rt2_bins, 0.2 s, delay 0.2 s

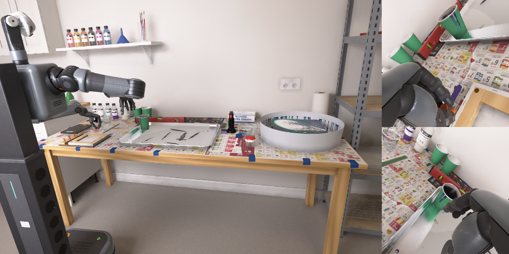R 537 -239 224, 0 2 -100, 100 2 0, 96, tips 17 -13 122, 29 104 124, 6 107 125, -18 107 121. L 609 48 85, 7 -3 -100, -82 57 -7, 4, tips 16 -37 122, 24 -58 124, 6 -57 125, -13 -42 57. Base. Camera -928 -974 603, 93 19 -31, 18 -98 -6

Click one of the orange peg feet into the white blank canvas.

0 128 128 128 128 128 128 0 128 128 128 128 128 128 128 128 128 128 128 128 128 116 123 128 128 128 255 128 128 128 128 128 128 128 128 128 128 128 128 128 128 128
